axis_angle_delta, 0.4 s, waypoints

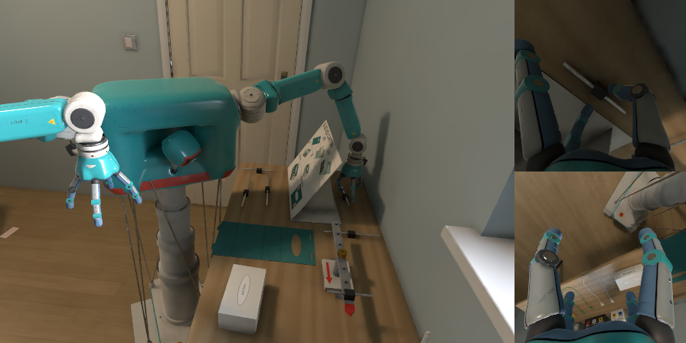R 337 -199 332, -1 0 -100, 20 98 0, 126, tips 0 -73 123, 72 0 123, 0 72 123, -72 0 123. L 113 707 47, -1 -1 -100, 43 90 -1, 35, tips 0 24 123, 96 0 109, 0 -24 123, -96 0 108. Base. Camera 1049 -148 780, -79 37 -49, 39 92 5

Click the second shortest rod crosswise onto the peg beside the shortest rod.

right position: 0.0 0.0 0.0
left position: -0.2 -0.6 -2.5; rotation: 0.03 0.01 1.00 1.5; gripper: 3.5; thumb: 0.0 0.1 0.0; index: 0.0 0.0 0.0; middle: 0.0 0.0 0.0; ring: 0.0 0.0 0.0
base: 0.0 0.0 0.0
